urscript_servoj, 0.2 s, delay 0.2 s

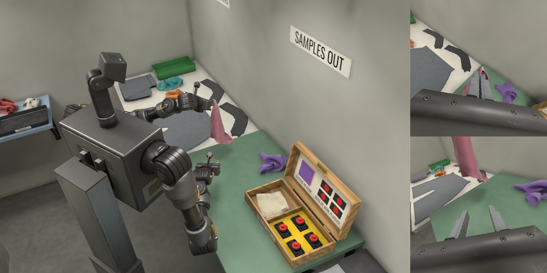R joints -1 13 -39 111 12 -38 6, 505 -56 150, 83 39 -41, 43 -90 3, 46. L joints 50 11 -52 102 -9 -88 62, 676 55 366, 85 -1 -52, -1 -100 1, 2. Torso joints 926. Base. Camera -523 -954 1376, 59 53 -61, 61 -79 -9
servoj([-0.0101, 0.2238, -0.6821, 1.9364, 0.2096, -0.6686, 0.0977]) # right
rq_move(149) # right
servoj([0.8750, 0.1928, -0.9026, 1.7817, -0.1608, -1.5305, 1.0798]) # left
rq_move(251) # left
set_torso([0.926])
set_base([0.000, 0.000, 0.0000])

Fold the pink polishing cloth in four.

servoj([-0.0434, 0.1627, -0.6915, 1.9360, 0.3164, -0.6656, 0.0163]) # right
servoj([0.8800, 0.1857, -0.9053, 1.7648, -0.1225, -1.5321, 1.1276]) # left
rq_move(255) # left
